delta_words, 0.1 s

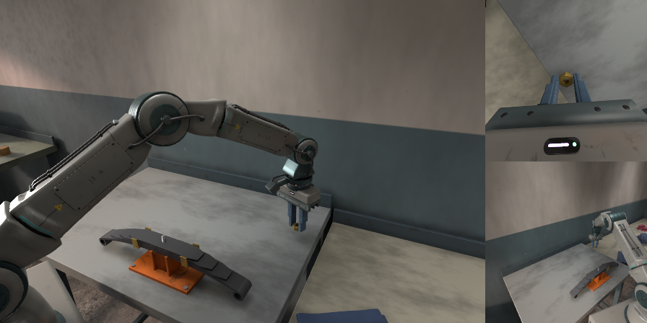R 134 510 711, 2 100 -1, -62 2 78, 25. Base. Camera 575, -1 41 91, 100 3 0

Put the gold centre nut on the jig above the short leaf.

R left 33 up 30 near 10 ccw 9 close 10 B500500500
